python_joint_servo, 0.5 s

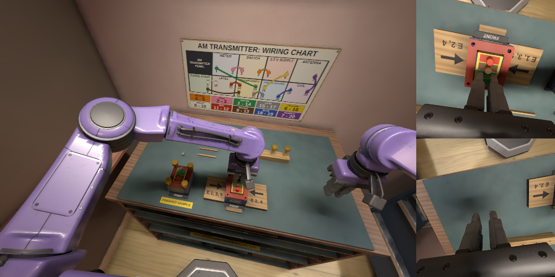R joints 153 90 36 131 -44 -119 87, 370 -340 202, 1 0 -100, 10 100 0, 17. L joints 106 1 66 88 -49 -81 97, 435 -80 111, 0 0 -100, 10 99 0, 11. Torso joints 764. Base. Head 5 48. Camera 129 7 663, 67 6 -74, 9 -100 0
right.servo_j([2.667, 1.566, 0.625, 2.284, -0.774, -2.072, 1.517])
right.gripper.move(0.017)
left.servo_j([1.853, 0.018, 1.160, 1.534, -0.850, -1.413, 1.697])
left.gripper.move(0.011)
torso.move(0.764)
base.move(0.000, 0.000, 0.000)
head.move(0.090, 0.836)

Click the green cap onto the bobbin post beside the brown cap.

right.servo_j([2.665, 1.553, 0.623, 2.272, -0.774, -2.060, 1.506])
left.servo_j([1.804, 0.000, 1.133, 1.505, -0.897, -1.376, 1.682])
left.gripper.move(0.000)
torso.move(0.762)
